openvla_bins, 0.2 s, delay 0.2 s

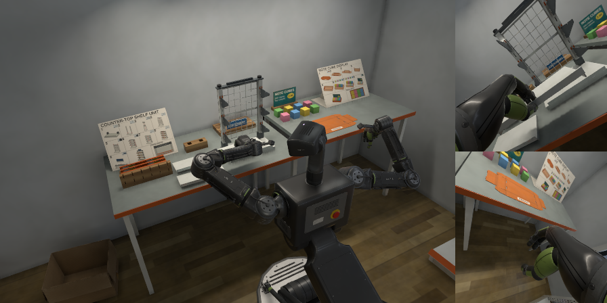R 780 -47 1714, 9 80 60, 10 -60 79, 42, tips 15 18 124, 24 75 125, 6 75 125, -10 40 66, -21 39 59. L 89 -15 1678, -11 47 87, 34 85 -42, 0, tips 15 -39 124, 21 -54 125, 4 -53 125, -13 -54 122, -27 -50 110. Base. Camera 1798, -7 -84 -53

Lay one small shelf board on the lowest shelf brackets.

128 128 128 128 128 128 112 128 128 128 128 128 128 128 128 128 128 128 128 128 128 128 150 106 148 130 128 129 0 128 128 128 129 129 127 128 128 128 128 128 128 128 128 128 128 128 128
